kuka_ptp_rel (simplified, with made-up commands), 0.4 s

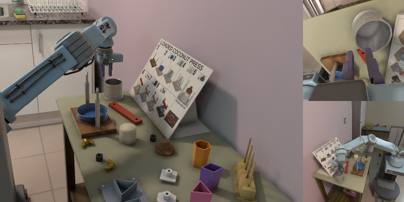R joints -113 -63 -124 51 -81 103 -59, 511 -500 120, -1 0 -100, 0 -100 0, 20. Torso joints 438. Camera -684 -166 612, 81 -39 -44, -39 -92 8

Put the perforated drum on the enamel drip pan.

PTP_REL {A1 0.50, A2 -2.30, A3 0.63, A4 1.23, A5 0.03, A6 -3.09, A7 2.26}
